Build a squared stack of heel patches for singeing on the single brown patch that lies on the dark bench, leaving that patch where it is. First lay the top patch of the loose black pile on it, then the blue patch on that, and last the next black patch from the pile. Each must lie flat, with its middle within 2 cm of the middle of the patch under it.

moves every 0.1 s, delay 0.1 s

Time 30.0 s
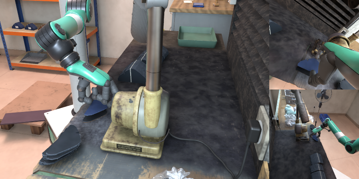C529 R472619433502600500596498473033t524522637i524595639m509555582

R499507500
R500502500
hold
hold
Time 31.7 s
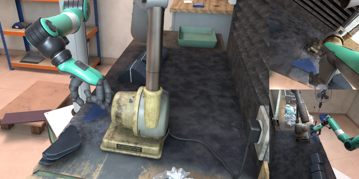C529 R468613427501600500596499473038t523518644i523598645m509554592

R490490483
R494495490
hold
hold
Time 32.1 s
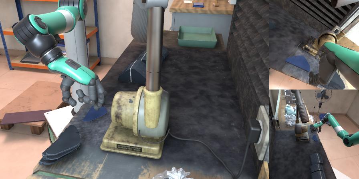C529 R464609421501600500596499472038t523518644i523598645m509554593

hold
Rt500499500i500502501m500500501
R500499500t501493504i500509506m499501514
Rt503483508i503520509m498513538
Rt500477508i505524507m497548555
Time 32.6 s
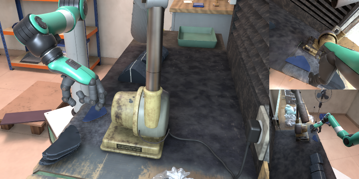C529 R464609421501600499596499472047t523513647i523606650m508554603

Rt494478503i506518502m498571543
Rt498486500i505508499m499559519
Ri502503499m500529502
Rt501498500m500509499
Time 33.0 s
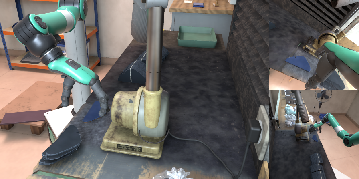C529 R464609421501600499596499472117t521487652i529625655m506625655

hold
hold
hold
R499498495t500503501i500498500m500496500
R498496488501501499500t500509501i500492500m500490500
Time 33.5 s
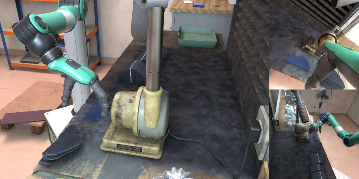C529 R464609421501600499596499472119t521486652i529626655m506630654

R497494482t500511501i501491499m500488500
R497493478t500512500m500488500
R496492473t500511500i500493499m500488500
R495492469501501500500t500510500m500495500
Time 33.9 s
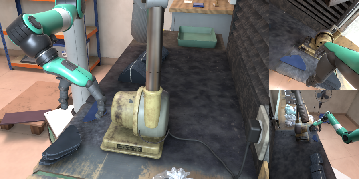C529 R463607414502600501596498471097t522499653i530616654m506617654

R495492466t500506500i500493500m500495500
R495492465499501500500t500502500i500497500m500499500
R495492466t500509500i500493500m500495500
R495494469498501500500t500501500i500498500m500499500
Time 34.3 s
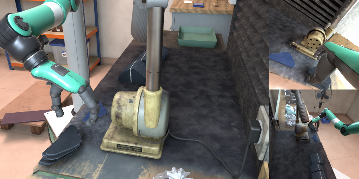C529 R461604399502600502595499470080t522508653i530608654m506609654

R496500474t500507500i500495500m500497500
R497506481t500497500i500502500m500499500
R498509489
R499510496
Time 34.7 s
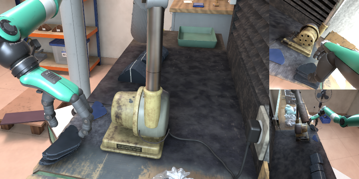C529 R459604388502600501595498469072t522513653i530604654m506606654

R500507499
hold
hold
hold
